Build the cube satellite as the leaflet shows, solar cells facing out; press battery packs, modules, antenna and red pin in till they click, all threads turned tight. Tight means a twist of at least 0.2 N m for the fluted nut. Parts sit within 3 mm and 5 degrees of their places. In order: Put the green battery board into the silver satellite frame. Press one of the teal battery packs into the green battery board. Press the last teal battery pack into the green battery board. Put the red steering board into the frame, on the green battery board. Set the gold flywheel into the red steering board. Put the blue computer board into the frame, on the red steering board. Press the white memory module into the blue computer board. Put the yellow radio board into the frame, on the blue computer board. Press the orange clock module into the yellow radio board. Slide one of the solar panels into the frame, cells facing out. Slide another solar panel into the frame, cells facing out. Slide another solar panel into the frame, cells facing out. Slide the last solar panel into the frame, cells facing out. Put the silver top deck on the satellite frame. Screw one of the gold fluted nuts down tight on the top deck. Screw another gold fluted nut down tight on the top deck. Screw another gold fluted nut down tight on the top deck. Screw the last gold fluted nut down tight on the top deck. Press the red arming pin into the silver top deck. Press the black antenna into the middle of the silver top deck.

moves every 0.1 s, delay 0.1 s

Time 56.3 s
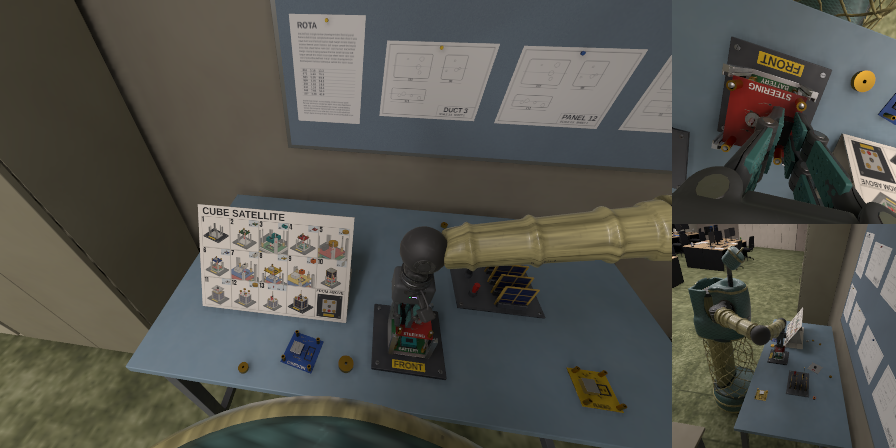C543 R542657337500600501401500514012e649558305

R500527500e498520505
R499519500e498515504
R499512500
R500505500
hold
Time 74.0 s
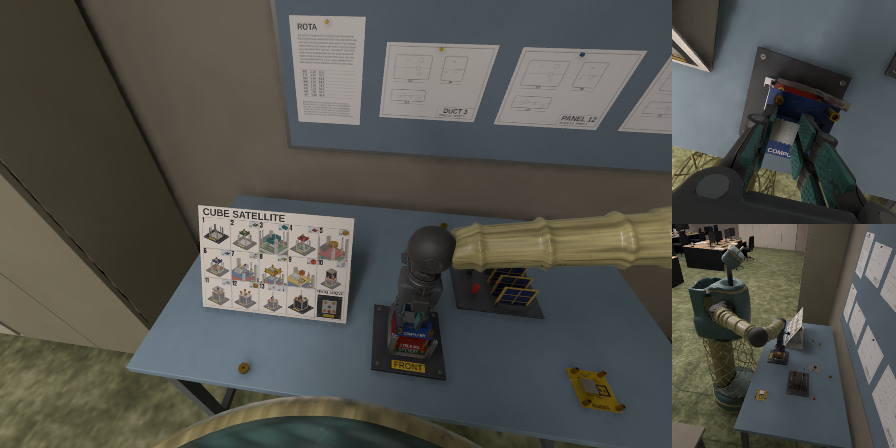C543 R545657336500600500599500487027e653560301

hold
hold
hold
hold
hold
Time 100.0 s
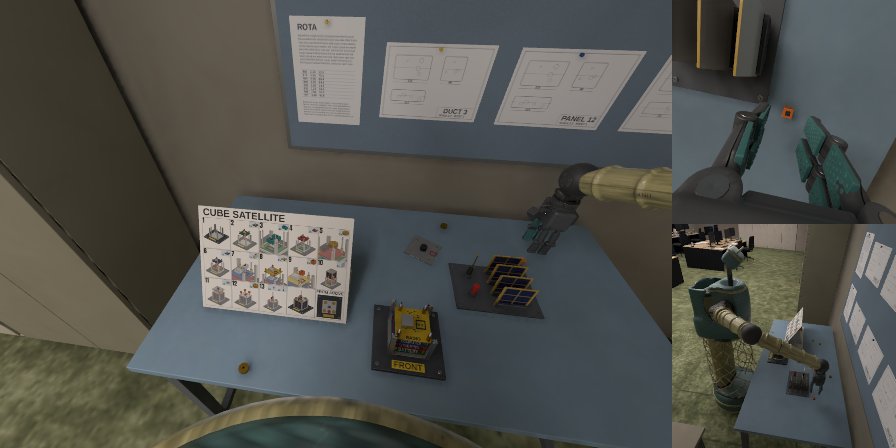C543 R659665401499600499520501598043e658552293

R503522504
R499513502501499499500
R499506500
hold
hold
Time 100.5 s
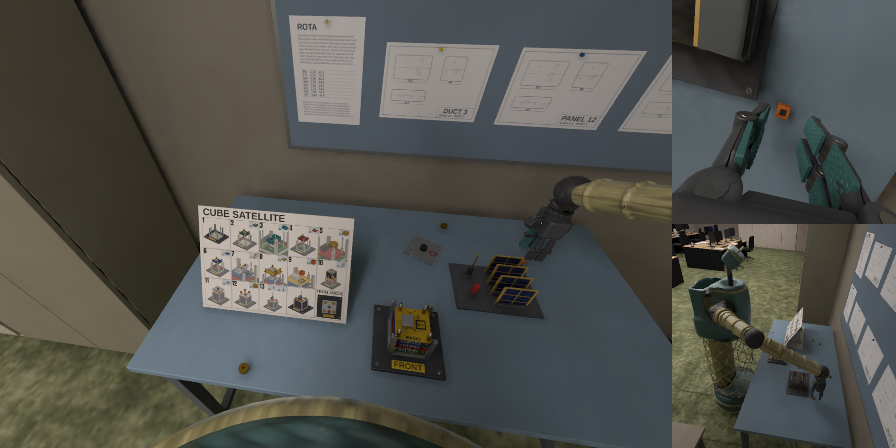C543 R661674402500600500516500599043e657560297

hold
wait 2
R499499500
R498499500
hold
R499499500
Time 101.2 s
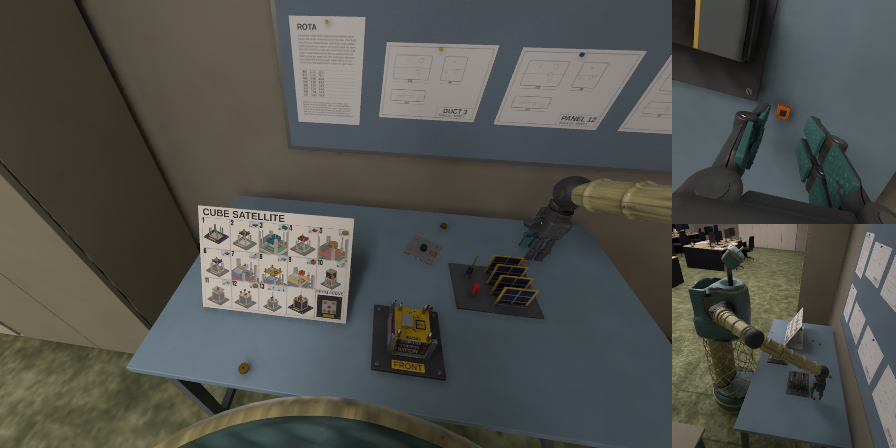C543 R660674402500600500516500599043e657560297

hold
hold
R501507498500500500486
R501514497
R501516497500499500500
R501515498
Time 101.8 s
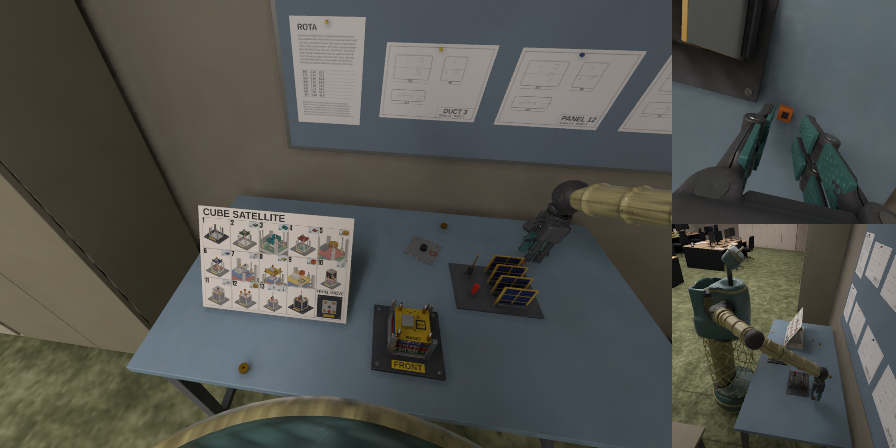C543 R661678402500600500516500599029e657561297

R500512499e498504502
R499509500
hold
R500501499
R500500499500500500470
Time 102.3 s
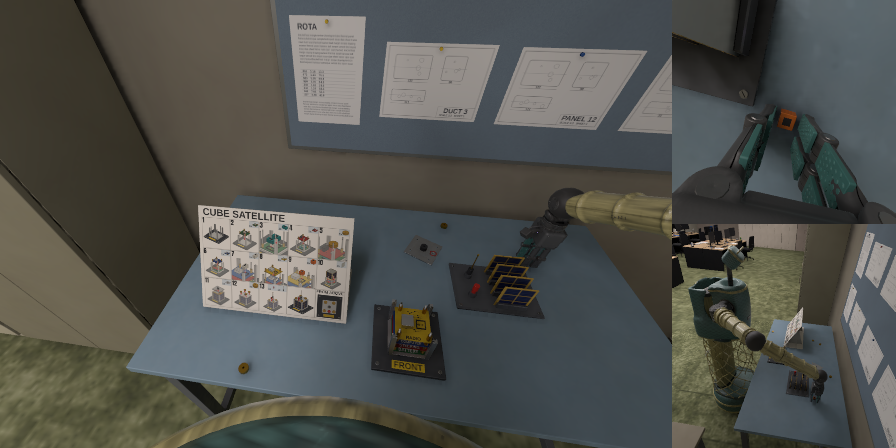C543 R661683401500600500515500599029e656564298

hold
hold
hold
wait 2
R499487500
R498472499
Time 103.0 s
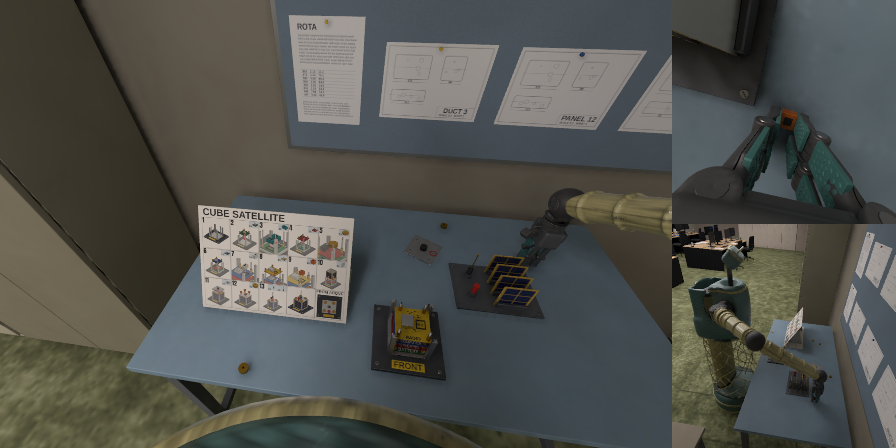C543 R661683401500600500515500599017e656564298

R494459496
R488453492
R478455487
R469461481e503465482
R462473475
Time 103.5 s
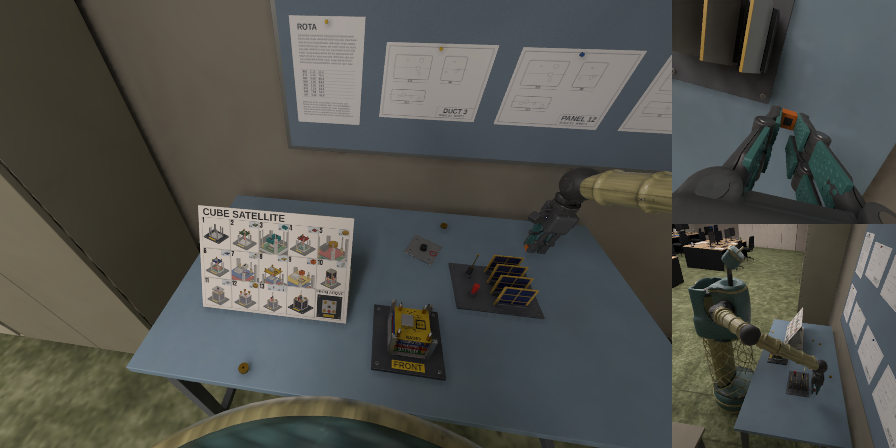C543 R657665399500600501515499599017e659550291

R456483472499500500500
R454491471
R453495471
R454497471
R454496471
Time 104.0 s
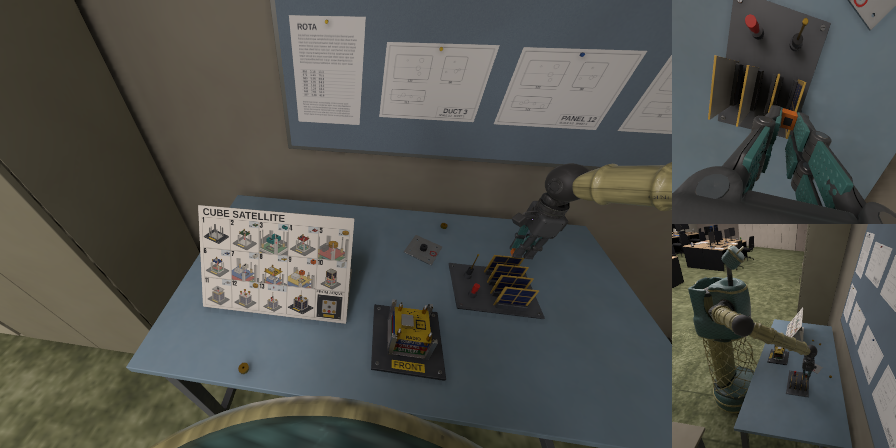C543 R633654383501600501516499599017e660536282

R453496470
R453496470499499500500
R453497470
R453497471
R453497471
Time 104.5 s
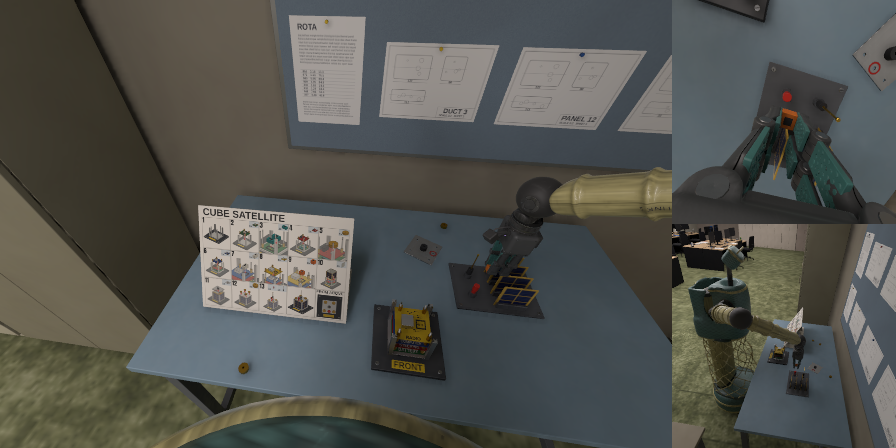C543 R610652368501600500515499599017e657528280

R454496471e487483506
R454496470
R453496470
R453497470
R454497471500499501500
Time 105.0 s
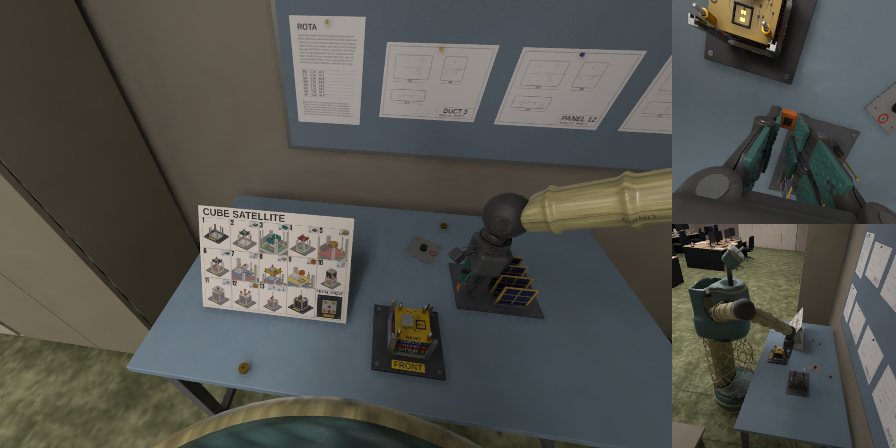C543 R584650352501600500515500599017e649518284

R454498471
R456500473
R467507480
R480515488
R492516494
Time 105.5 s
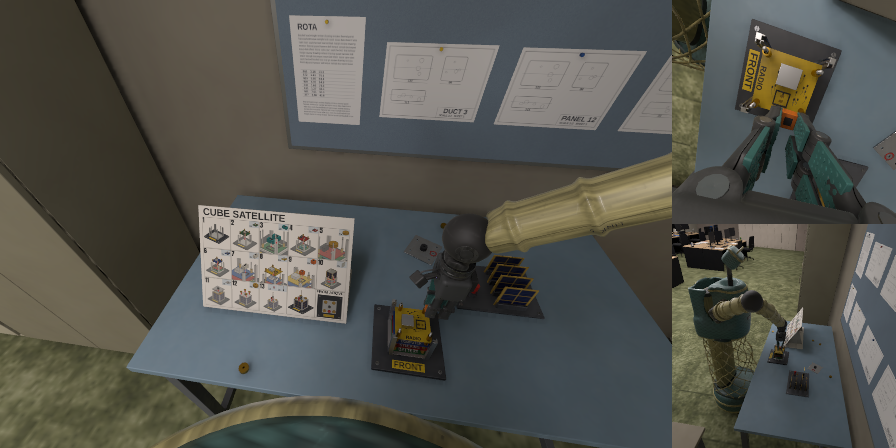C543 R560649337500600501514499599017e638513294

R498513498
R499509500
R499505501
R500502500
hold
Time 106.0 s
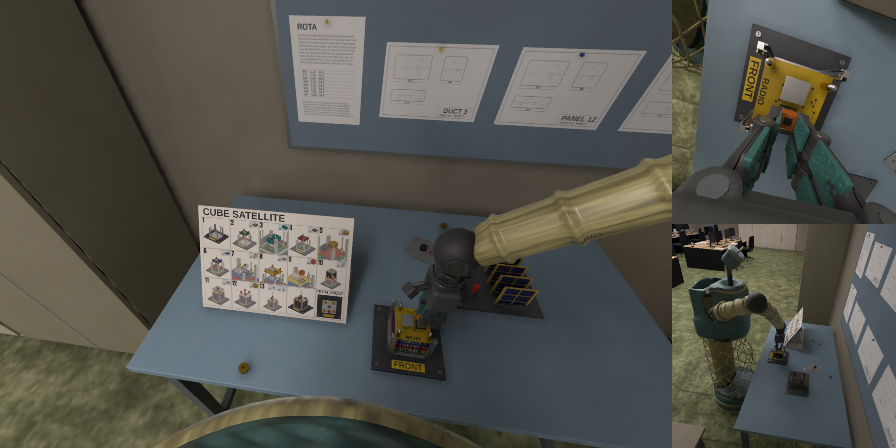C543 R557656335500600500514500599017e635516299

hold
hold
R500504500
R501509500
R501510499
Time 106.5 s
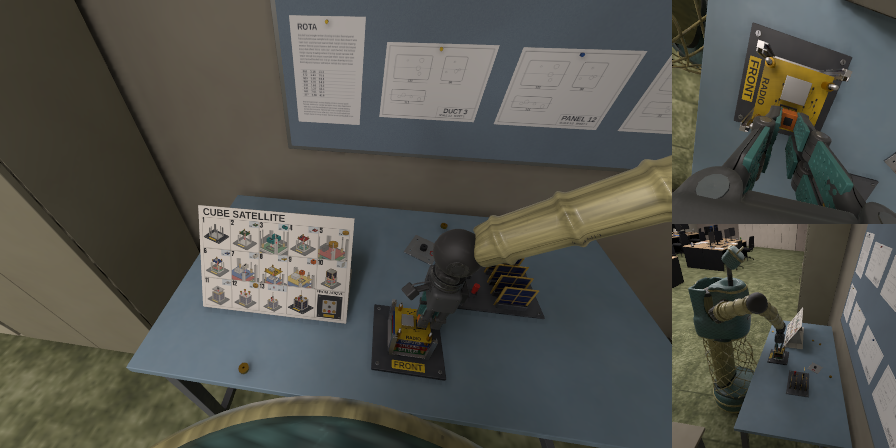C543 R557657334500600500514500599017e636516299

R501508500
R500508500
R499508500
R499509500
hold
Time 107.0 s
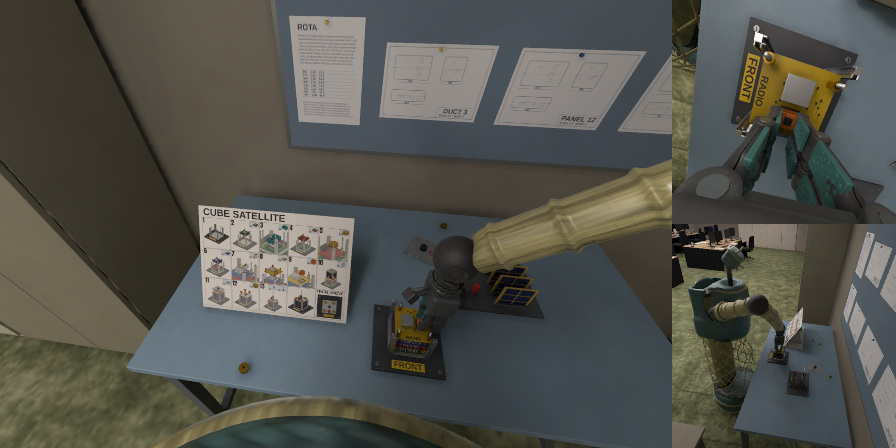C543 R557661335499600500514500599017e635519301

hold
R499505500
R499501500
R499499500
R500497500
hold
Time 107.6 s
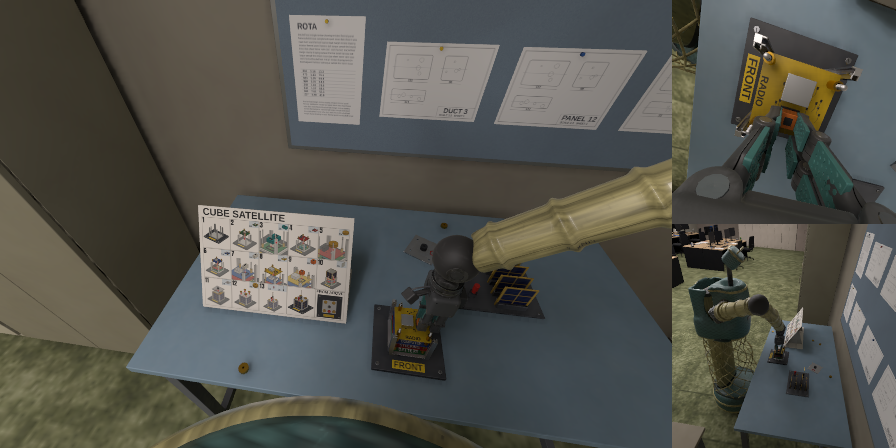C543 R557661334500600500514500599017e635518300

hold
hold
R499501500
R499502500500500500510
R500502500500500500506
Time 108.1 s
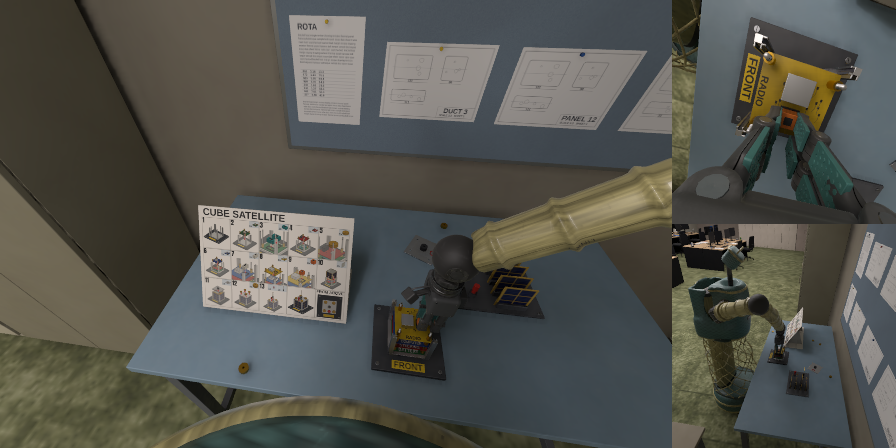C543 R557661334500600500514500599018e635518300

hold
hold
R499498500
R499487500
R502477501
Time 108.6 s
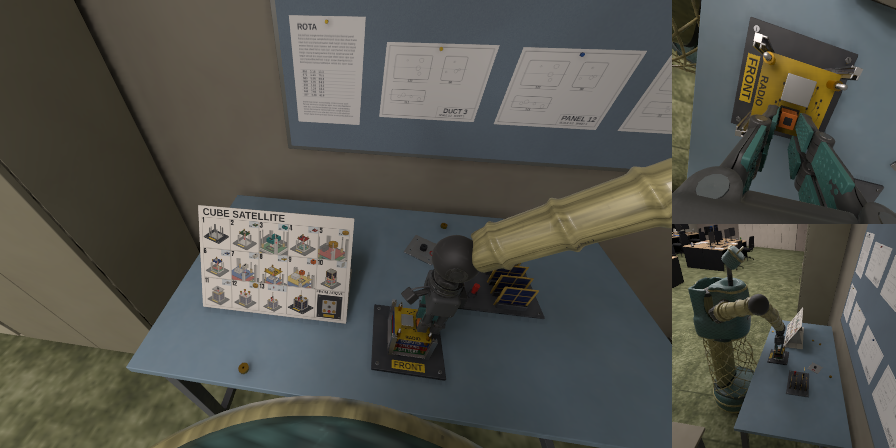C543 R557660334500600500514500599023e635518301

R516476505
R532481511
R543490516
R548499519500500500517
R550503519
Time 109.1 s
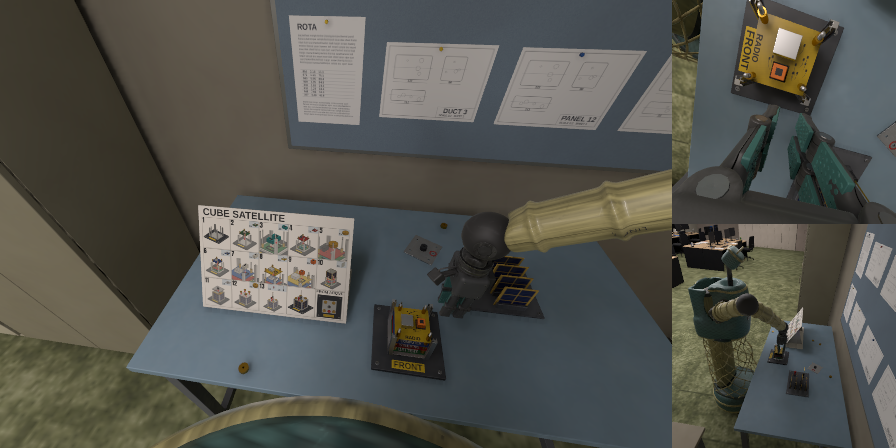C543 R572651340499600500514500599023e645515287

R550503519
R550504519
R551504519
R550504519
R549504519
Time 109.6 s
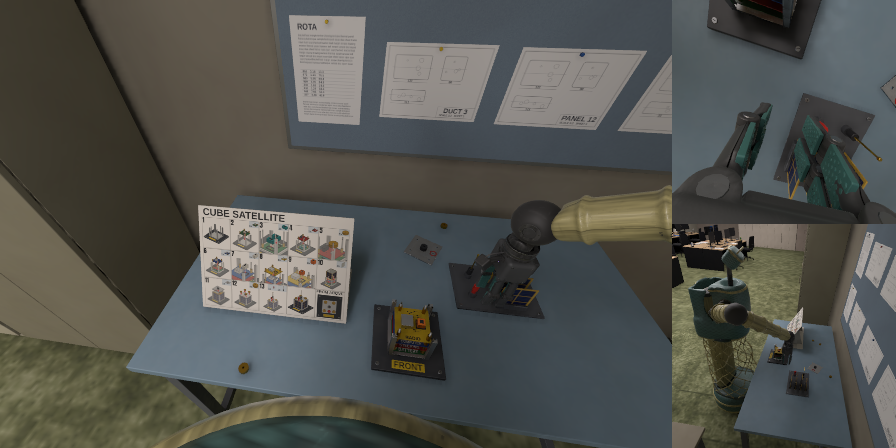C543 R598652349499600500514500599040e658522274

R548504519500500499500
R545504517
R536505514
R527505511
R515504506
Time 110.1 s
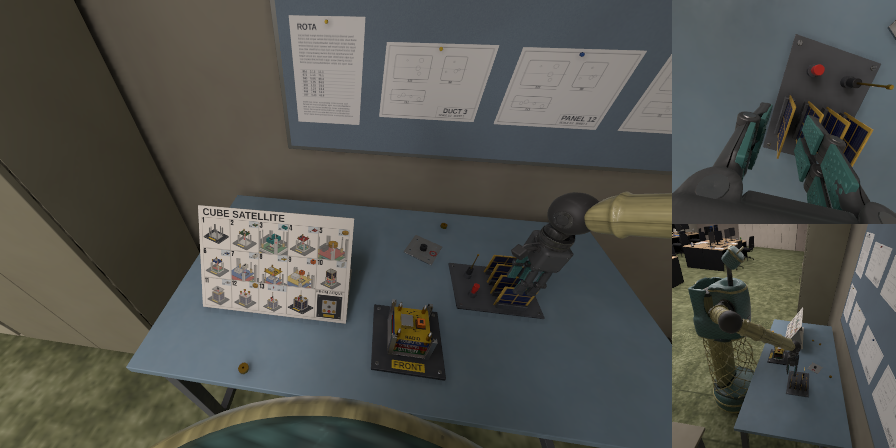C543 R623655359499600500514501599040e665530269

R507503503
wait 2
R499500500
hold
R499501500500500500482
R500507498
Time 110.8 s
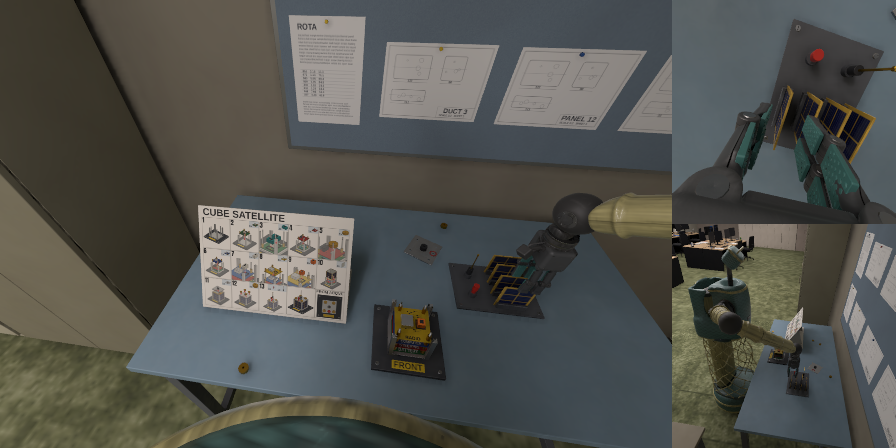C543 R628657360500600500514500599040e665531269

R500513497
R500515497
R500511499
R500506500
hold
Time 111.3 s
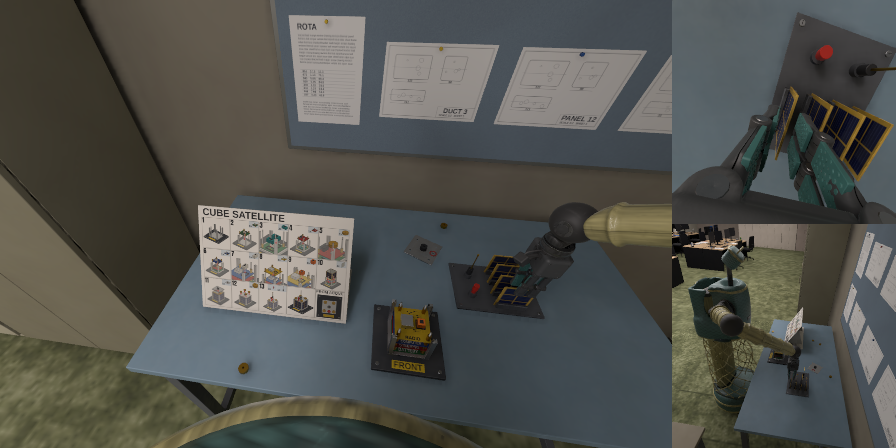C543 R628663359500600500514500599022e666534270

hold
R499499500500500500478
hold
hold
hold
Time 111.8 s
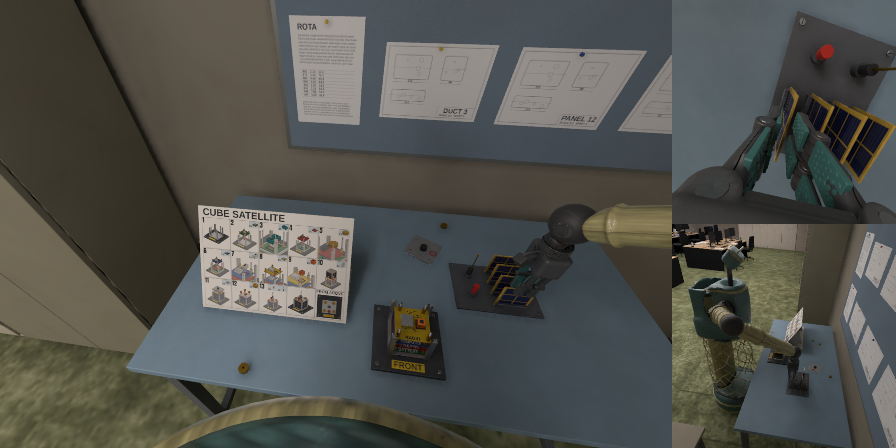C543 R628663359500600500514500599006e666534270

hold
hold
R500488499
R499475499
R496462498
R491455496
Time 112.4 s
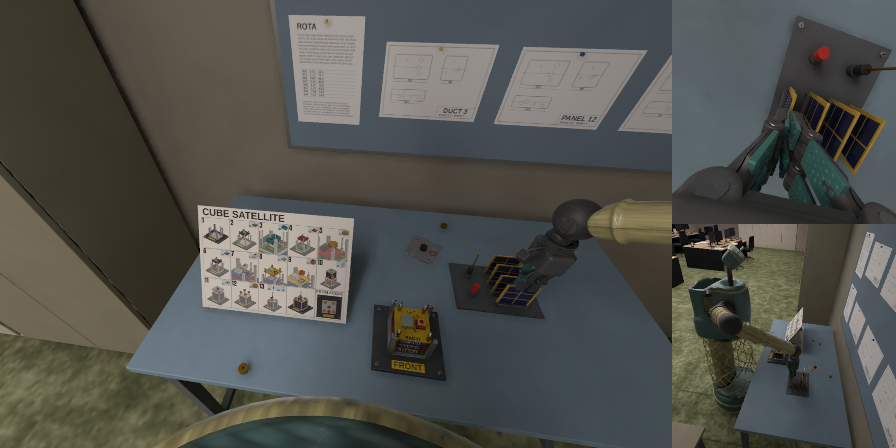C543 R628660359500600500514500599002e666532268

R478459491
R464468485
R456478482
R453485480
R453490479
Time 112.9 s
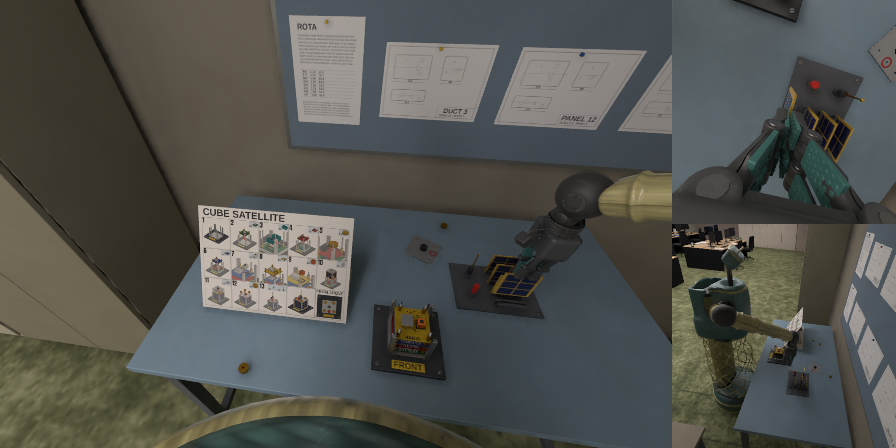C543 R614639353500600501514499599002e663521262

R452491479
R451492479
R451492479500500500500
R451492479
R452492479
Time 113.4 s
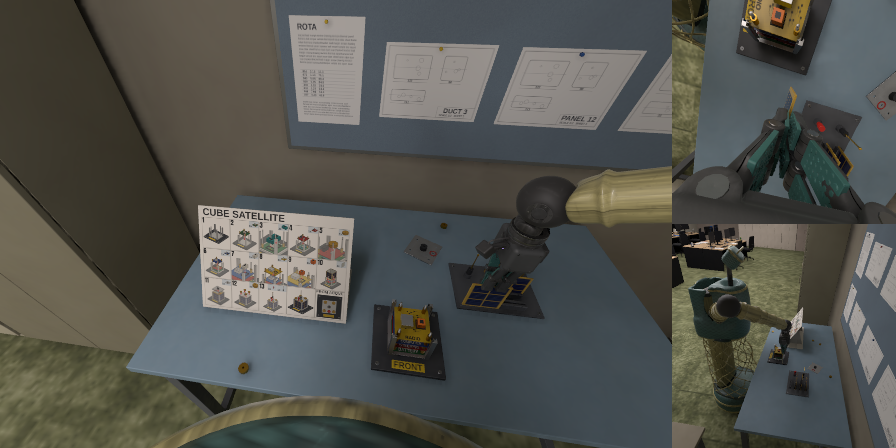C543 R588634342501600501514499599002e655511267

R452492479
R452492479
R453493479e472481519
R454495480
R461499484
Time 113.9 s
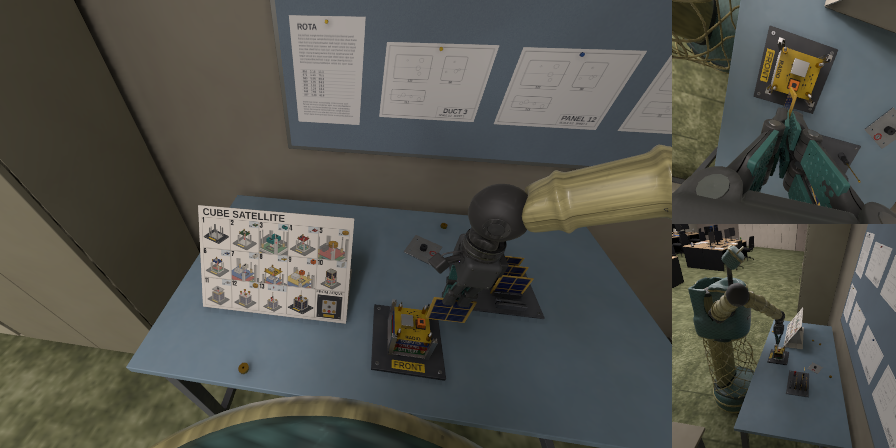C543 R564630331501600501514499599002e642501276

R471503488
R481505492
R490506495
R495505498
R498504500
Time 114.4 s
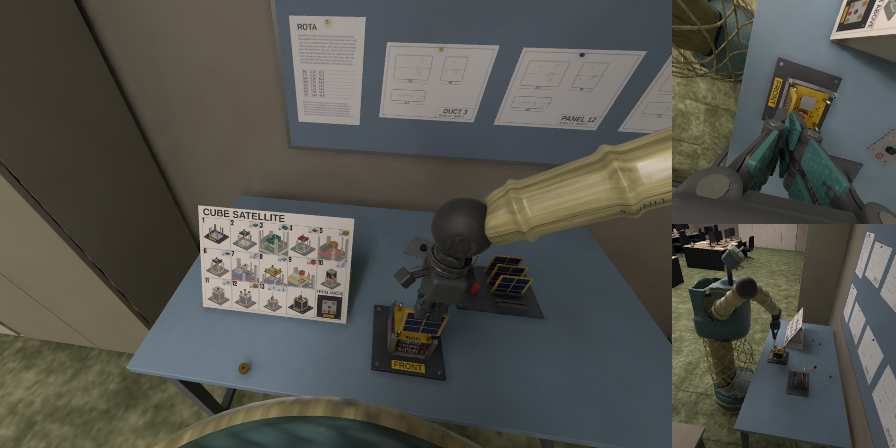C543 R548631324500600500514500599002e631497285

R499502500
hold
hold
R501504500500500502500
R502508500500500504500
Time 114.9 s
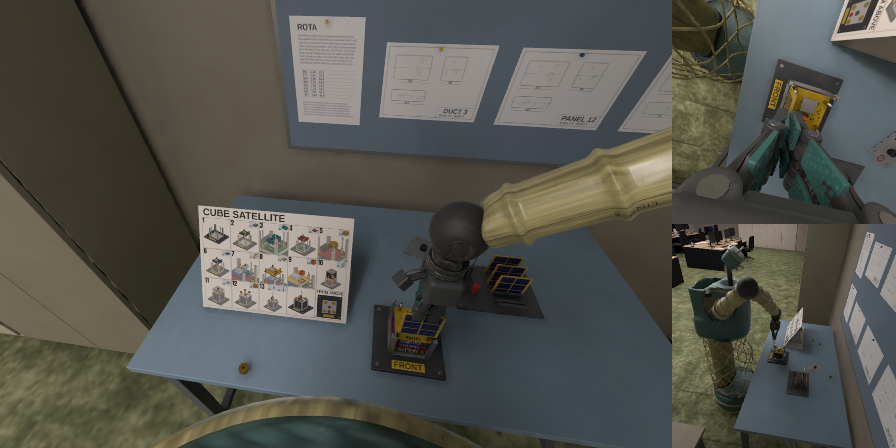C543 R547632324500600500514500599002e631498286

R502509500500500504500
R501508500500500503500
R500507500
R500506500
R501504500
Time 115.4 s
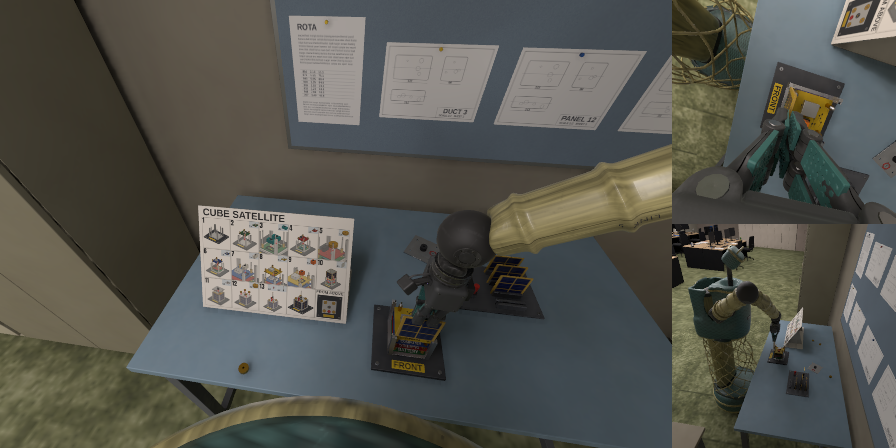C543 R548637324494600500514501599002e635502286

R502502499
R499502499500500498500
R497503500500500496500
R496504501500500495500
R497504501
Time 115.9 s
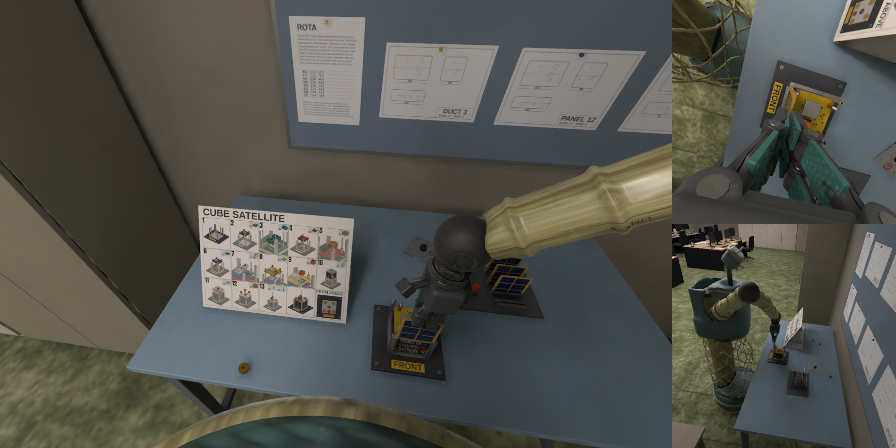C543 R548639324496600500514500599002e632502289

R499502500
R500501499500500500500
R500500500
hold
hold
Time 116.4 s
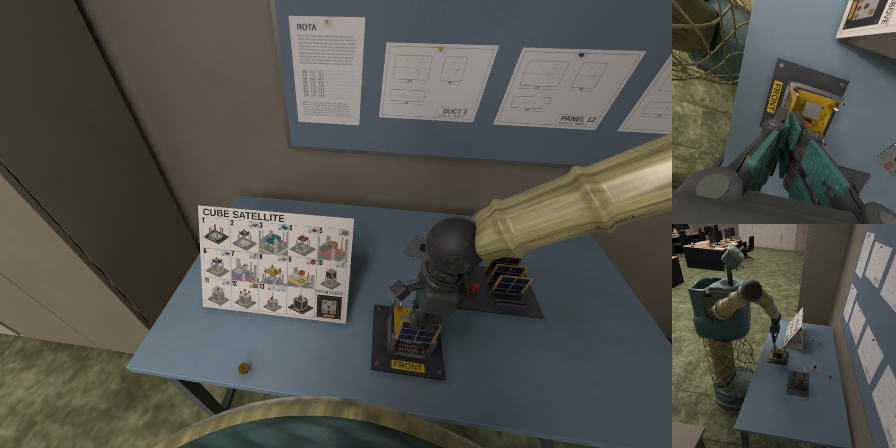C543 R547640324499600500514500599002e629501291

hold
hold
R500500500
hold
hold
R500511499
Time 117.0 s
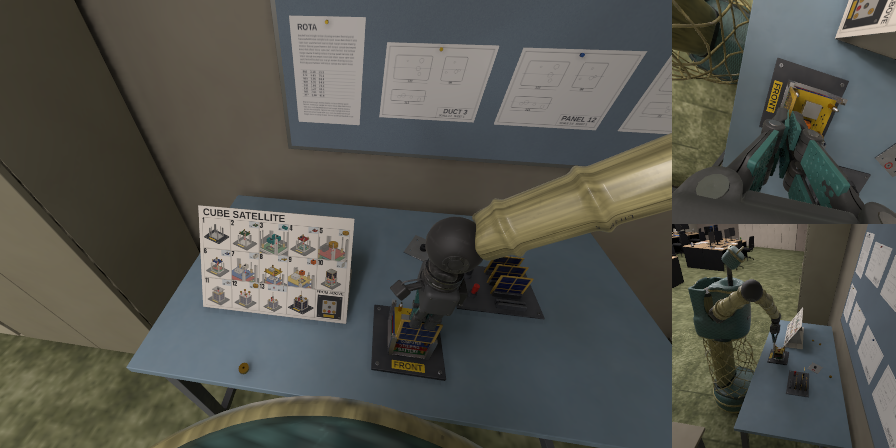C543 R547640324500600500514500599002e629501291

R500523499
R500532501
R500535501
R500528500
R500520499
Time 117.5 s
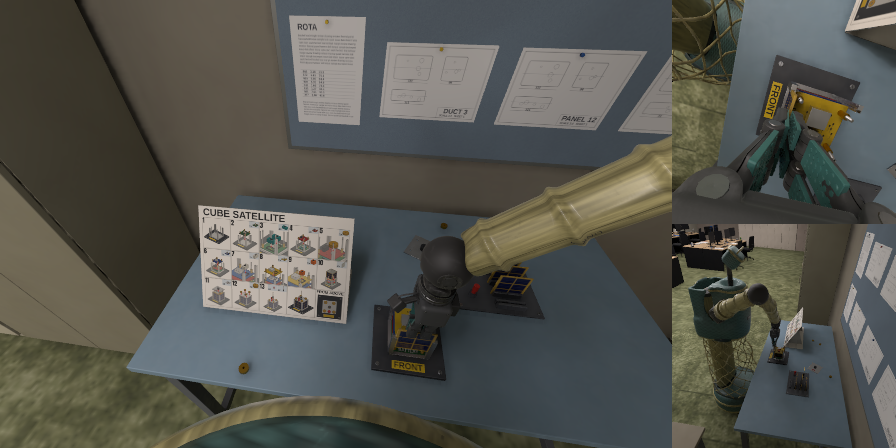C543 R547651324499600500514500599002e626508300

R500513499
R500509500
R500504500
hold
hold
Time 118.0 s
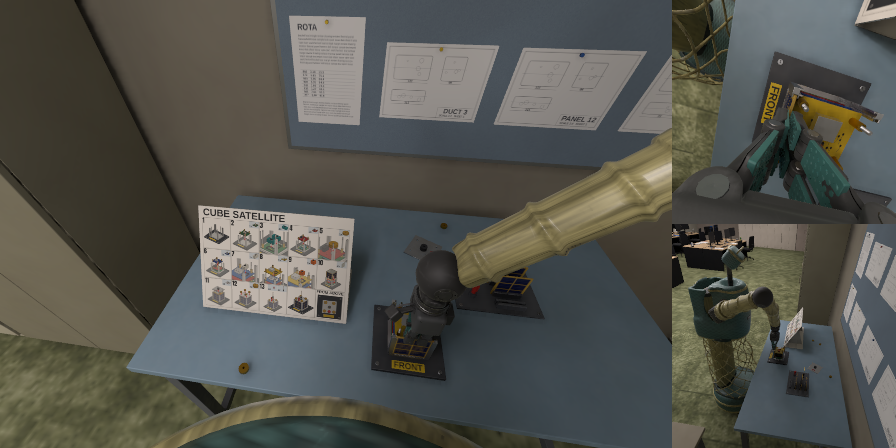C543 R547660324500600500514500599002e624512305

R500502500500500500510
R500502500499500500503
R500495499
R500483500500500500500
R508477504
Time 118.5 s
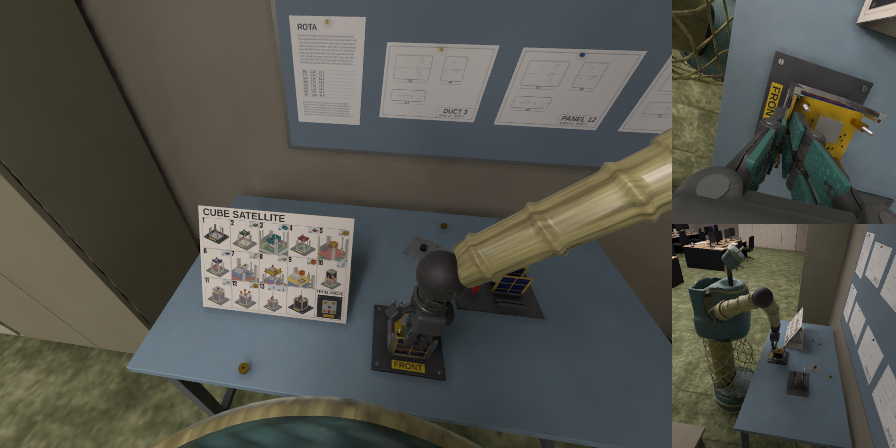C543 R547660324500600499514501599008e624512305

R522480512
R535488520
R543496524
R545501525500500499532
R543502524
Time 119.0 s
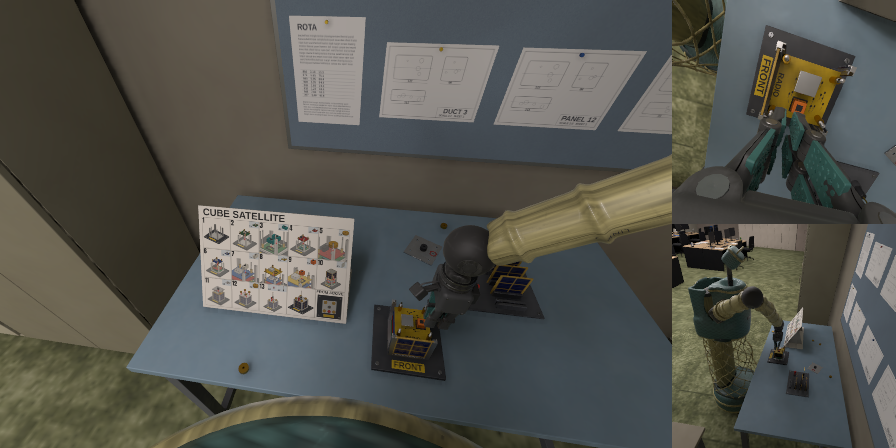C543 R561651332499600500514500599008e637509291

R543502525
R544503525
R545504525
R544503525
R545502525
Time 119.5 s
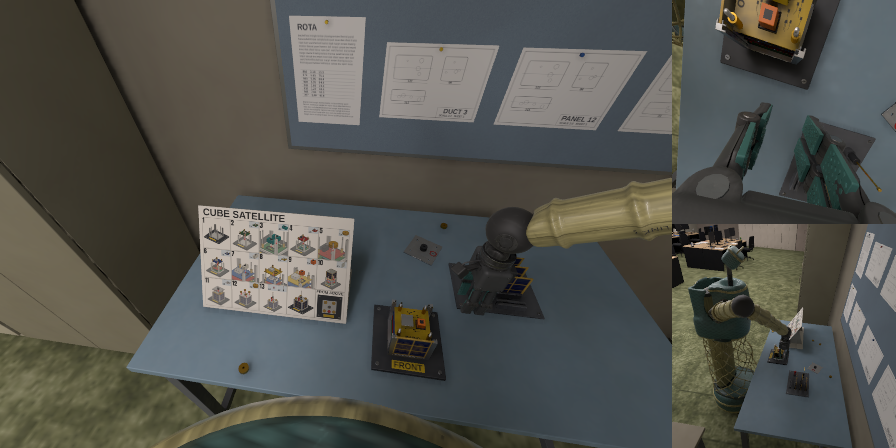C543 R586653345500600500514501599040e650516281

R544502524
R544503525
R545503525
R543503525
R540503523
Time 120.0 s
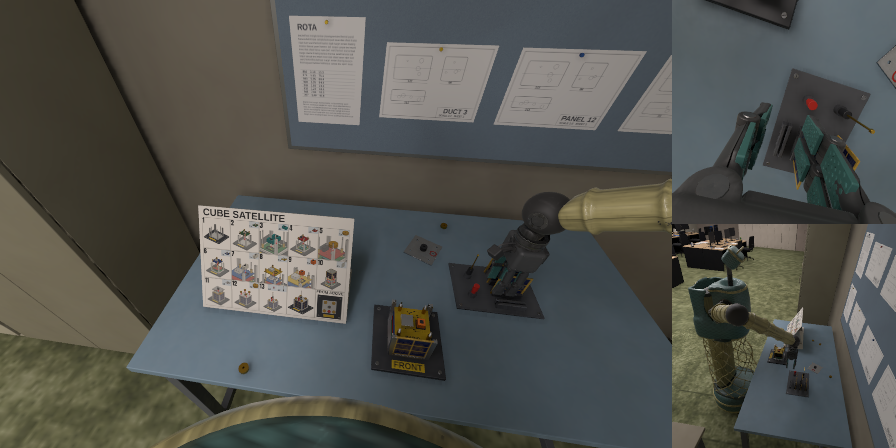C543 R611654359500600499514501599040e658524276

R534504520501501500500
R527504515
R518505510
R508503506
R502502503
